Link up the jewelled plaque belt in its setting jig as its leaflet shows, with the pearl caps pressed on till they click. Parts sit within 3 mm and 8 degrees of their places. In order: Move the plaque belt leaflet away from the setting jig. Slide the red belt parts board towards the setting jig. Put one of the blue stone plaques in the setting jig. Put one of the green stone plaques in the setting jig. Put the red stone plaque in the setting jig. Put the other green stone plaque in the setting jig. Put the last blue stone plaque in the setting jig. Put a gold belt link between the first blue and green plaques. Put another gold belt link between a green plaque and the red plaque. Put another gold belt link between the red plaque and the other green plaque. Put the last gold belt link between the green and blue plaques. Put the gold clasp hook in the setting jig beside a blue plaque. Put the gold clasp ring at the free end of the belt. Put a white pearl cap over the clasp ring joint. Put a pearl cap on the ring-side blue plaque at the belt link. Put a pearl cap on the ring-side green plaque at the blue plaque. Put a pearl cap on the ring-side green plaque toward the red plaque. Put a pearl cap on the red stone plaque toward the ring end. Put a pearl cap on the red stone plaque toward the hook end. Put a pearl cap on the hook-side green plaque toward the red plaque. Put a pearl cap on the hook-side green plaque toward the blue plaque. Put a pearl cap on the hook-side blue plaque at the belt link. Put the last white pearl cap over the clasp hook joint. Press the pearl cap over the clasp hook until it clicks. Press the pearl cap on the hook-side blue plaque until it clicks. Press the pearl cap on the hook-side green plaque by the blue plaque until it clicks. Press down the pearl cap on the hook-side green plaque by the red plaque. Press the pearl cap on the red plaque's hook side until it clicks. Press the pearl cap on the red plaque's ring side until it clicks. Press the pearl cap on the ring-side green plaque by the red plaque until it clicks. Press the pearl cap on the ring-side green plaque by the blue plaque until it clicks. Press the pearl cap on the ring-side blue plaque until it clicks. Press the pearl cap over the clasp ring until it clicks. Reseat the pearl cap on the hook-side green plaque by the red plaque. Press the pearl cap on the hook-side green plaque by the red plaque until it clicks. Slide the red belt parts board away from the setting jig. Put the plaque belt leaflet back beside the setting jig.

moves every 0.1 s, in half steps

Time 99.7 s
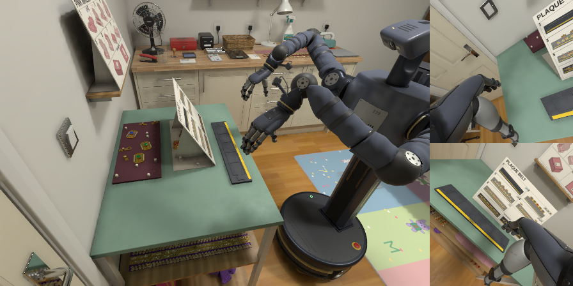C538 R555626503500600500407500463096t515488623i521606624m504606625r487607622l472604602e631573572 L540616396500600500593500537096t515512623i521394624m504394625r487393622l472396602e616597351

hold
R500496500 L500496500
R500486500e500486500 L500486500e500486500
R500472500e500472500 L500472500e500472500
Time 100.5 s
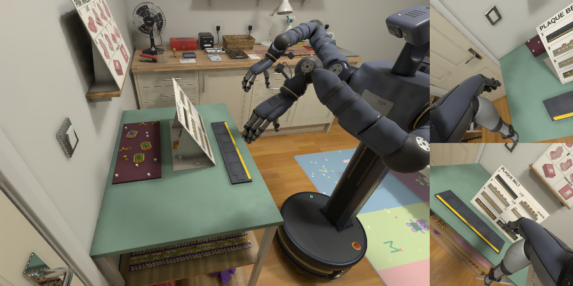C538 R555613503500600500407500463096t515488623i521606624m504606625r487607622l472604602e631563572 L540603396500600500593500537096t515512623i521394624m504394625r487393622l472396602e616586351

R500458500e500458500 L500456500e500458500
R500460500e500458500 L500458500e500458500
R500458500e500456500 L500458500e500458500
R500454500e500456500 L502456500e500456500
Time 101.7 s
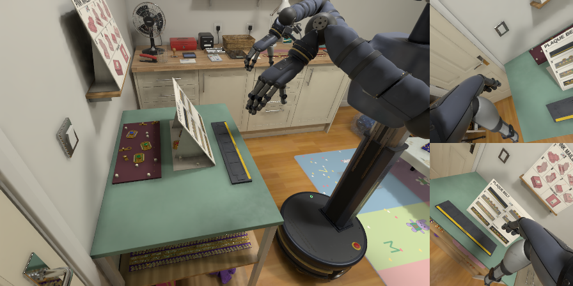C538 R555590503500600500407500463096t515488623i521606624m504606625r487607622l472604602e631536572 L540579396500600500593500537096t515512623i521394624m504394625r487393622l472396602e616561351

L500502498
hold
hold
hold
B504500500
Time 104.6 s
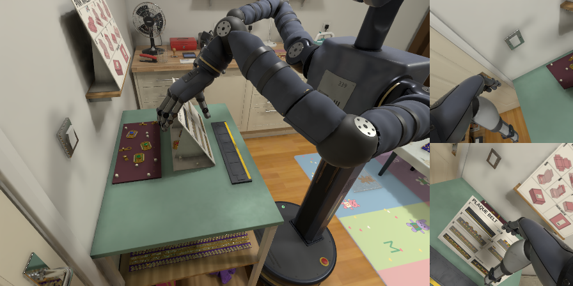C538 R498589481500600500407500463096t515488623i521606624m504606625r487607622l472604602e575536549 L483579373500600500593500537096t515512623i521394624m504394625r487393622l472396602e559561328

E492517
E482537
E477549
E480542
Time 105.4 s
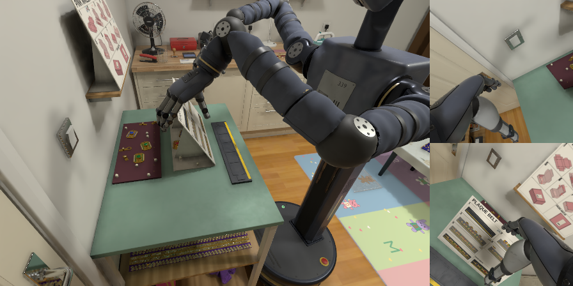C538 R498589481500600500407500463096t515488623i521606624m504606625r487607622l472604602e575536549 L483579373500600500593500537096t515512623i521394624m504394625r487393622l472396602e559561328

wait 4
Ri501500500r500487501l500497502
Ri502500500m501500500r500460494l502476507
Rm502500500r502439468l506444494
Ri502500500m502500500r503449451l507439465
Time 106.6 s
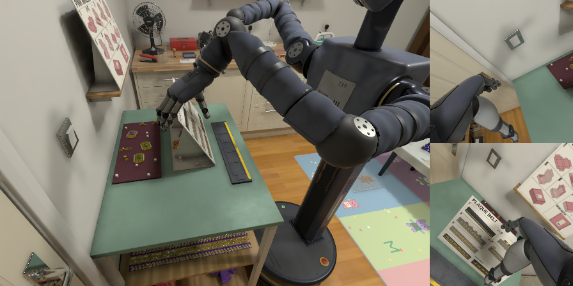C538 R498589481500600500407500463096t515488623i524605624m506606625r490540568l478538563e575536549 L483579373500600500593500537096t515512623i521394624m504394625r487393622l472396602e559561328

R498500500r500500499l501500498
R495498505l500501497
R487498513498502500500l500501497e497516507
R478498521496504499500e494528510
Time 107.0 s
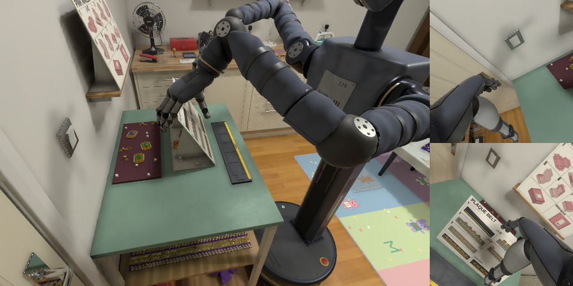C538 R496589482500600499407500464096t515488623i524605624m506606625r490540566l478539560e574538550 L483579373500600500593500537096t515512623i521394624m504394625r487393622l472396602e559561328

R471498527494506499500e492536512
R465500535494506499500e488542511
R457504538493506497500e482550512
R453508539491504496500e475556510
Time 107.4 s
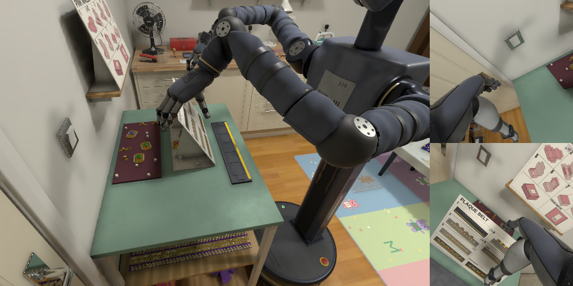C538 R489589489501600494405499468096t515488623i524605624m506606625r490540566l478539559e572547552 L483579373500600500593500537096t515512623i521394624m504394625r487393622l472396602e559561328

R449514538490502494500e469562507
R447522536492500493500e459564501
R443528531494498491500e450564495
R443530521495494489500e442556488
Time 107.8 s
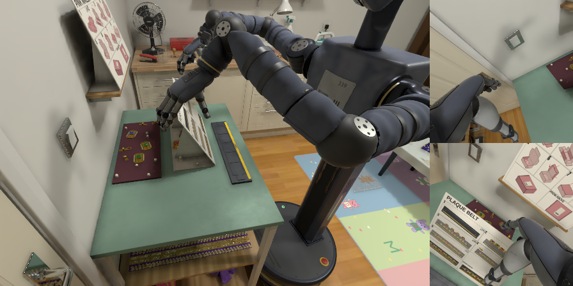C538 R478594496507599488405502468096t515488623i524605624m506606625r490540566l478539559e564560553 L483579373500600500593500537096t515512623i521394624m504394625r487393622l472396602e559561328

R443532509497490488500e434546478
R440530499501486487500e428542471
R443526490504482489500e422530462 Le500498502
R443518484506480488500e423516456 Le500500502
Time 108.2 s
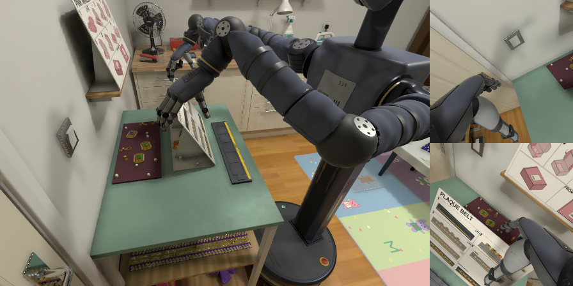C538 R466600497518598488410511458096t515488623i524605624m506606625r490540566l478539559e548569547 L483579373500600500593500537096t515512623i521394624m504394625r487393622l472396602e559561328

R448510477507482486500e421500448 Le500502502
R455506471510488479500e419488440 Le502502500
R465504465511498469500e422476433 Le500500500
R475502462512506462500e426466426
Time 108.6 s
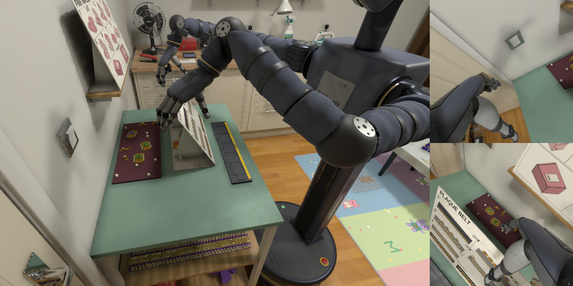C538 R457602491534594496417528452096t515488623i524605624m506606625r490540566l478539559e531567534 L483579373500600500593500537096t515512623i521394624m504394625r487393622l472396602e559561328

R481498461516512464500e432460423
R483490463520514469500e444458422
R486480464523512474500e452458421
R489472468522510479500e463458424
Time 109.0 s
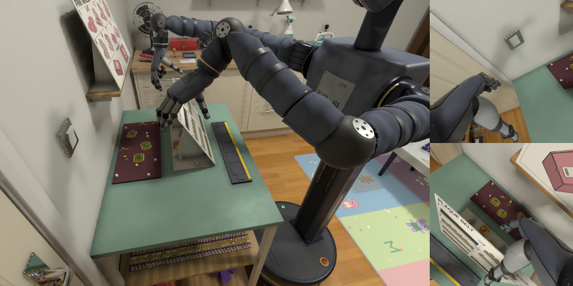C538 R454600484556583504423554465096t515488623i524605624m506606625r490540566l478539559e518558518 L483580373500600500593500537096t515512623i521394624m504394625r487393622l472396602e559561328

R492468471521510485500e468460431
R495466477520510489500e476466440
R496466480519508492500e486468446
R497468484515508495500
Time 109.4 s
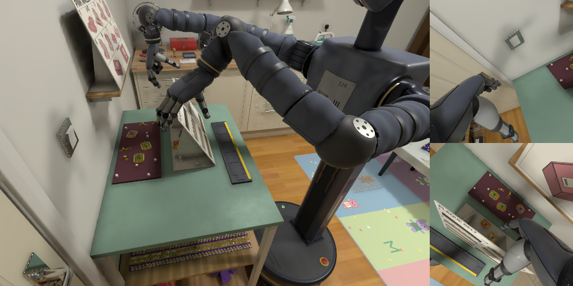C538 R452592479564576511427565479096t515488623i524605624m506606625r490540566l478539559e513551504 L483579373500600500593500537096t515512623i521394624m504394625r487393622l472396602e559561328

R497472488512506497500
R499482494508504498500
R499490496
hold
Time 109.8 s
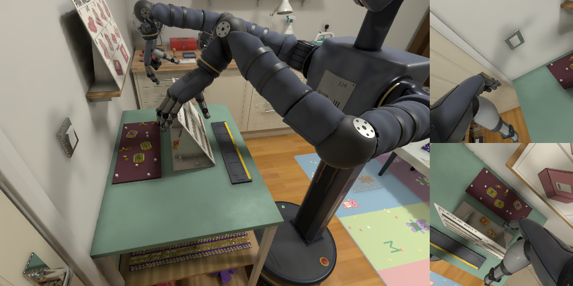C538 R452588477566574513427567485096t515488623i524605624m506606625r490540566l478539559e512548499 L483579373500600500593500537096t515512623i521394624m504394625r487393622l472396602e559561328

hold
hold
R502520500t500502501i500497501m500498500 L521498483
R502544500t500510501i500487501m500490500 L546498465
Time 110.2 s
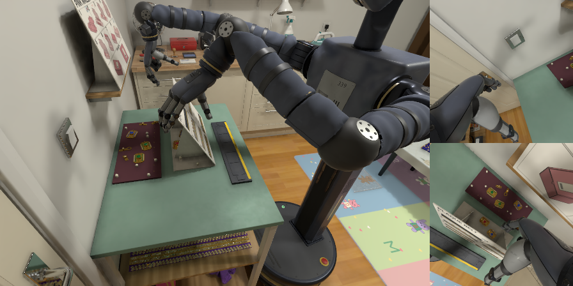C538 R452591477566574513427567485096t515489623i524604625m506605625r490540566l478539559e512549500 L486579371500600500593500537096t515512623i521394624m504394625r487393622l472396602e559561327

R502566500t500511501i500486501m500488500e502522518 L566496448
R502574500t500513501i500489500m500488500 L579496441
R502564500t500512500i500490500m500488500 L584496436e564506426
R500546500t500512500i500489500m500488500 L584496436e574490426
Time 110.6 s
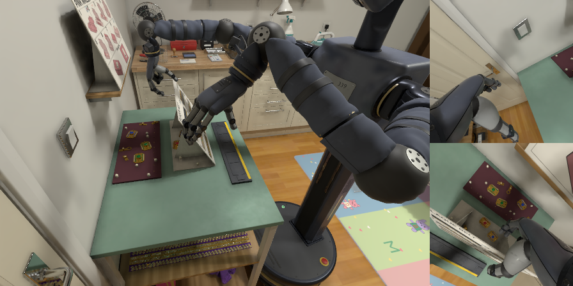C538 R452605477566574513427567485068t515505625i524587626m506589625r490540566l478539559e512554503 L502578359499600500593501537096t515512623i521394624m504394625r487393622l472396602e570564313

R500522500t500512500i500489500m500488500 L584494436e582484428
Rt500512500i500490500m500488500 L586494436e582496437
R502500500i500495500m500495500 L586494436e585504442
Rt500502500i500496500m500495500 L586496434
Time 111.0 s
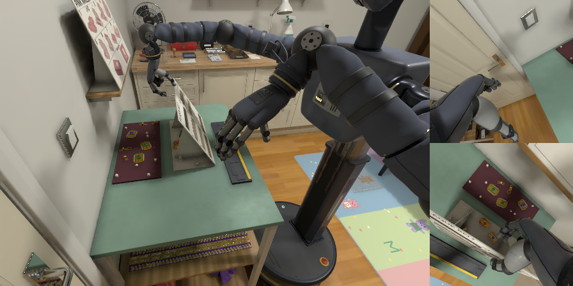C538 R452607477566574513427567485044t515518625i524576626m506577625r490540566l478539559e512555503 L520577345499600500593501537096t515512623i521394624m504394625r487393622l472396602e588563299

Rt500502500 L584496434
Rt500505499i500495499m500495499r500500499 L584496436
Rt500502500i500499500m500499500r500501500 L584494436
L584494436
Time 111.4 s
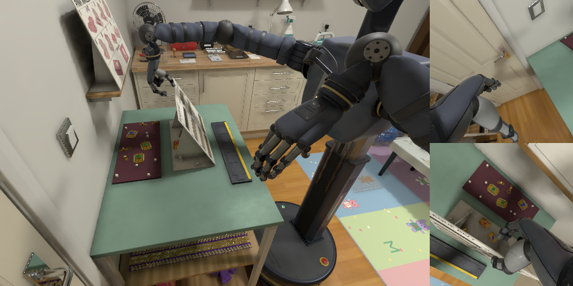C538 R452607477566574513427567485038t515520624i524573625m506574625r490540566l478539559e512555503 L538576331500600500593500537096t515512623i521394624m504394625r487393622l472396602e609565290

Ri500502500 L584496436
L584496436
L584494436
Rr500499500 L579496441
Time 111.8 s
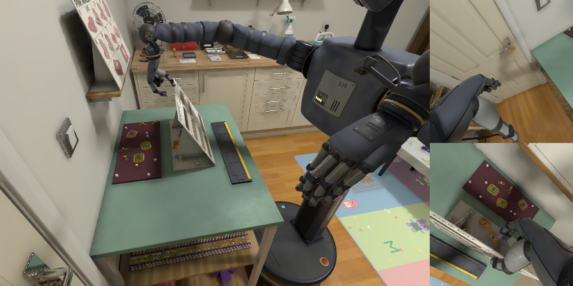C538 R452607477566574513427567485040t515519625i524574625m506574625r490541566l478539559e512555503 L556576318500600500593500537096t515512623i521394624m504394625r487393622l472396602e635566287

L565496453
L546496465
L522498481
hold
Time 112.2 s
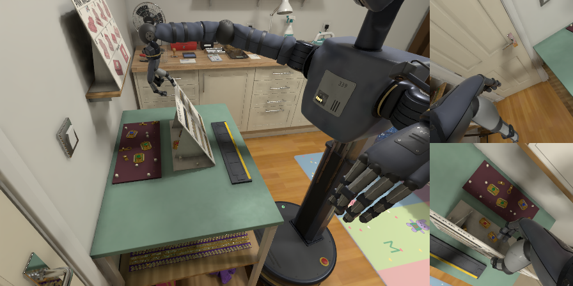C538 R452607477566574513427567485040t515519625i524574625m506574625r490540566l478539559e512555503 L564575312500600500593500537096t515512623i521394624m504394625r487393622l472396602e651566290

hold
hold
R511514504t500504500i500496500m500496500
R522530505t500506499i500498500m500498499r500500499
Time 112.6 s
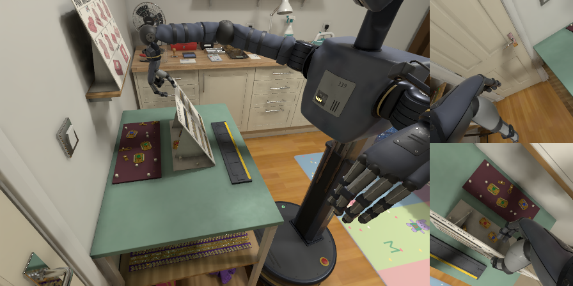C538 R453608477566574513427567485039t515520625i524574625m506574625r490540566l478539559e512555505 L564575311500600500593500537096t515512623i521394624m504394625r487393622l472396602e651566290

R526540506t501517497i499493499m500493498r500501498l501500498 L502500502
R524540507t500504499i500498500m500498500r500501500l501500500
R524540505t501511498i499494499m500494499r500500498l500500499
R521538503t499492501i500502500m500502501r500500501l500500501
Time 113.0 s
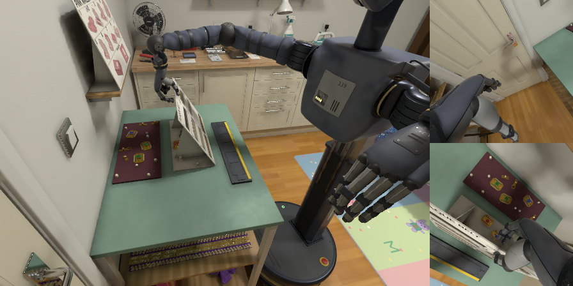C538 R459617479566574513427567485020t516532623i523567625m506567624r490540565l479539558e515559512 L564575312500600500593500537096t515512623i521394624m504394625r487393622l472396602e651566290

R519534504i500502501l500500501
R517530504t499491502
R511518504
hold
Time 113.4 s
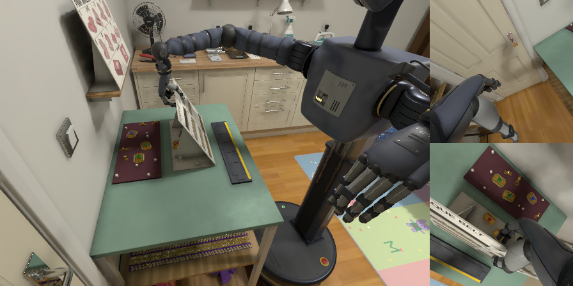C538 R462622479566574513427567485033t515523625i523571626m506571625r490540566l479539559e517561515 L564575312500600500593500537096t515512623i521394624m504394625r487393622l472396602e651566290

hold
hold
Rt500507500i500494500m500496501
hold
Rt500507500i500493500m500495500
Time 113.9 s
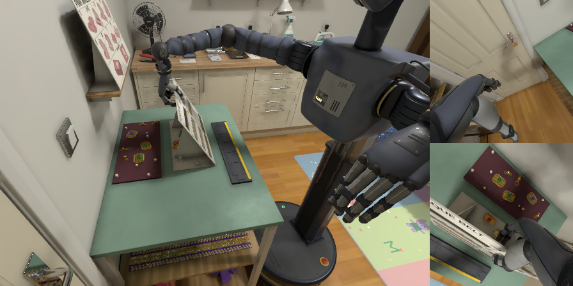C538 R462622479566574513427567485025t515528625i523566626m506568626r490540566l479539560e517561515 L564575311500600500593500537096t515512623i521394624m504394625r487393622l472396602e651566290

Rt500506499i500493499m500494499
Rt500505500i500493500m500494500
Rt500505500i500494500m500495500
Ri500495500m500495500
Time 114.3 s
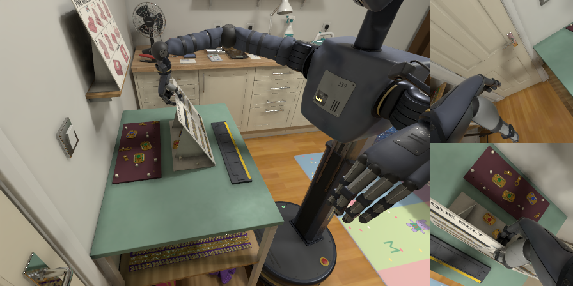C538 R461622479566574513427567485012t515533624i524559626m506562626r490540566l479539560e517561515 L564575311500600500593500537096t515512623i521394624m504394625r487393622l472396602e651566290

Rt500505500i500494500m500494500
Rt500505500i500494500m500495500
Rt500505500i500495500m500495500
Rt500500499i500497499m500494499
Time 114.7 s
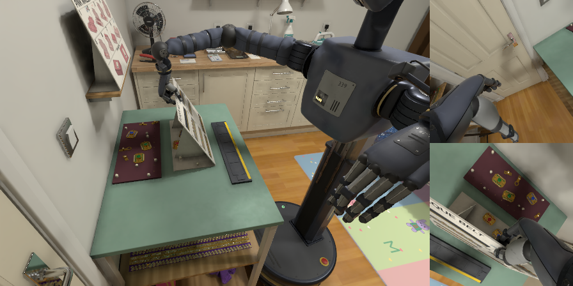C538 R462622479566574513427567485002t515537625i524553626m506556626r490540566l479539560e517561515 L564575312500600500593500537096t515512623i521394624m504394625r487393622l472396602e651566290

Rt501513495i498492497m500495497r500500499l500500499
Rt503526488i496486494m499490494r500500497l500500497
Rt505536481i495482491m499487491l501500497
R500488500t505535482r500500497
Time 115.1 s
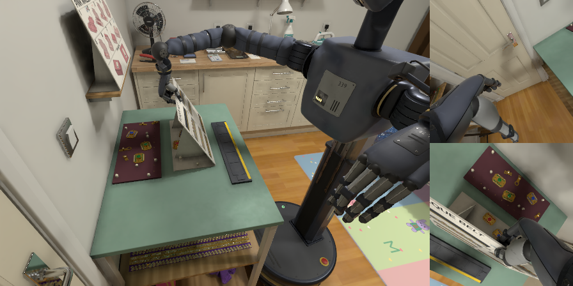C538 R462622479566574513427567485000t515539624i523552626m505552624r490540564l479539557e517561515 L564575311500600500593500537096t515512623i521394624m504394625r487393622l472396602e651566290

R500468500m500488493r500500497l501501498
R500450498t505533483l501500498
R503442495r500500497l500500498e501474496
R507448484502492500500i495482491r500500497l500500498e497472488
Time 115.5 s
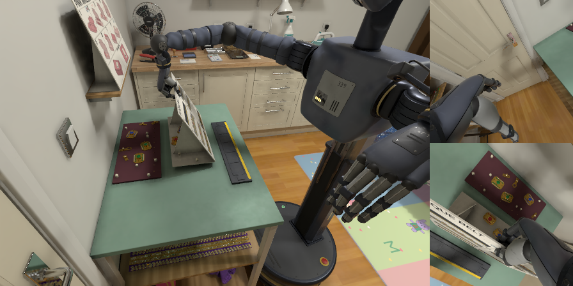C538 R461614479565575513427567485000t515540624i524552626m504552624r490540561l479540555e517558516 L564575312500600500593500537096t515512623i521394624m504394625r487393622l472396602e651566290

R509458467502478500500
R511470450502466498500r500501497l500501498
R515478437500458498500
R519482430500454500500
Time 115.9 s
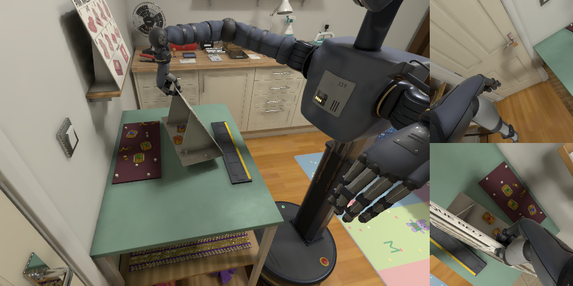C538 R464608470561574528432567469000t515539624i525551626m504552624r490541557l479540552e515554511 L564575312500600500593500537096t515512623i521394624m504394625r487393622l472396602e651566290

R523482429500452500500i494482491r499501499l500501499
R526482431500452498500
R528486430500454498500e487486462
R530490432502454498500r500501499e489486461
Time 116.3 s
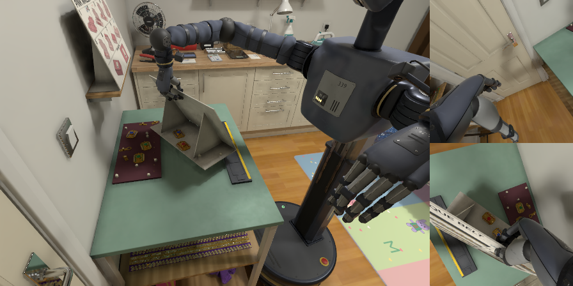C538 R468605456547575547447567448000t515539624i524551625m504552624r490542557l478541551e512552503 L564575312500600500593500537096t515512623i521394624m504394625r487393622l472396602e651566290

R533492435502454500500e490488463
R535494437500454500500e491494467
R537496438500454498500e493494469
R538498440500452498500e492492465
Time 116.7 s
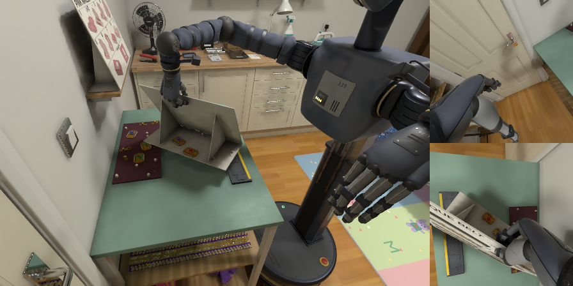C538 R474604444531574559465567434000t515539624i524551625m504552624r490542556l478541551e510551496 L564575311500600500593500537096t515512623i521394624m504394625r487393622l472396602e651566290

R536498441500452500500
R532496442500454500500
R530498442500454498500
R527498445502454498500
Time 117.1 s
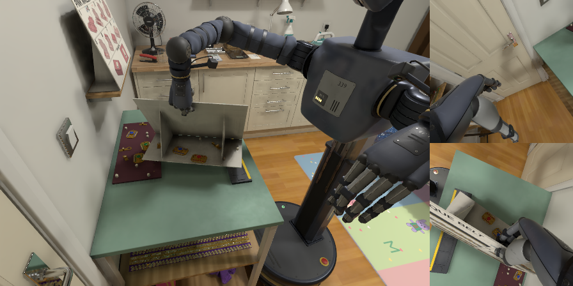C538 R481604431506574567493567426000t515539624i524551626m504552624r490542556l478541551e509550488 L564575311500600500593500537096t515512623i521394624m504394625r487393622l472396602e651566290

R525498445500454500500i494481490r500501500
R523498448500454500500
R522498450500454500500
R522498450500454500500e500492461
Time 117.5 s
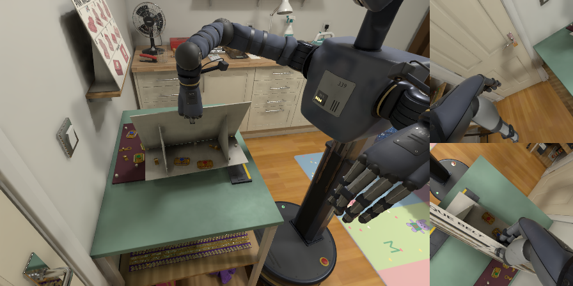C538 R484604419483574565519567428000t514539624i524551625m504552624r490543556l478541551e508550480 L564575311500600500593500537096t515512623i521394624m504394625r487393622l472396602e651566290

R524498452500454500500
R525498456502452502500
R525498457502452502500
R526498459500454500500
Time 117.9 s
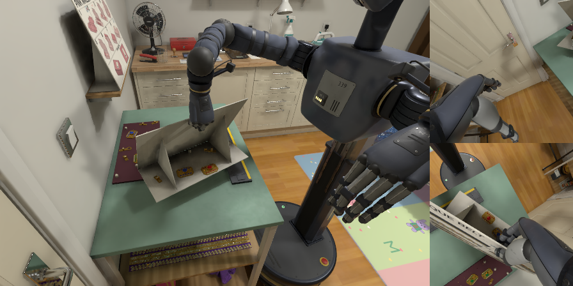C538 R489604409462574555542567439000t514539624i524551625m504552624r490543556l478541551e508549472 L564575311500600500593500537096t515512623i521394624m504394625r487393622l472396602e651566290

R526498461500454500500
R525498464500454500500e503496475
R525496464500452500500e503496477
R523496464500454500500e503496477
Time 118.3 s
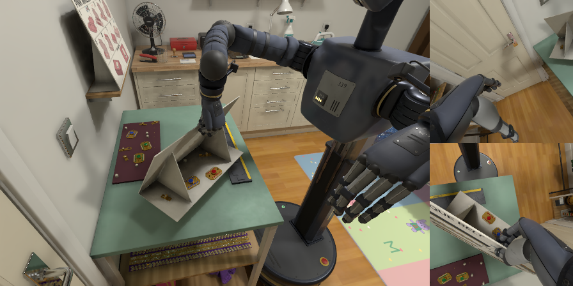C538 R493604400445574539561567457000t514539624i524551625m504552624r490543556l478541551e508549467 L564575311500600500593500537096t515512623i521394624m504394625r487393622l472396602e651566290

R521498465500454502500e503498477
R517498465500454502500e503498479
R517498465500452500500
R517500465500452500500
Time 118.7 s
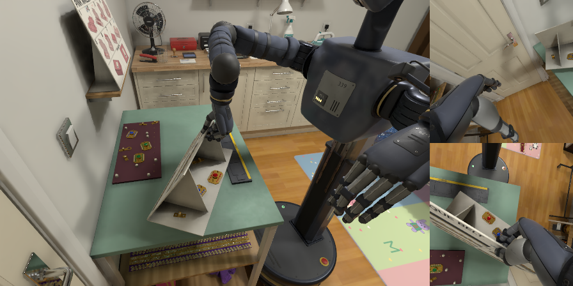C538 R496604392435574518572567480000t514539624i524551625m504552624r490543556l478541551e509550463 L564575311500600500593500537096t515512623i521394624m504394625r487393622l472396602e651566290

R516506462500454502500
R512508462500454502500t504533483i494480490
R509508467500454500500
R508508472500452500500
